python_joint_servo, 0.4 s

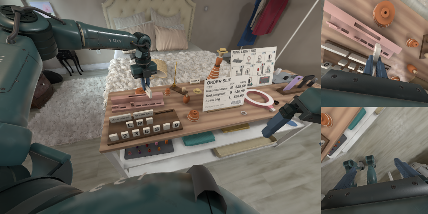R joints 122 64 -100 126 -68 97 -118, 338 -243 903, 0 0 -100, 0 -100 0, 110. L joints 113 34 -124 76 -66 76 78, 555 239 809, 1 0 -100, 70 -72 0, 10. Torso joints 211. Base. Head 17 44. Camera 108 24 1143, 69 21 -70, 29 -96 0
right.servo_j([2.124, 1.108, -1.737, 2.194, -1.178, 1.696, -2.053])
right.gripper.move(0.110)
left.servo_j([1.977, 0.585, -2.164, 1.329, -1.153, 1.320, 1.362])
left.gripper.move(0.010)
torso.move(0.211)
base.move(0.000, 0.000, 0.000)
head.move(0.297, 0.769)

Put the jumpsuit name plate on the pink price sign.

left.servo_j([1.964, 0.650, -2.170, 1.253, -1.160, 1.345, 1.984])
left.gripper.move(0.000)
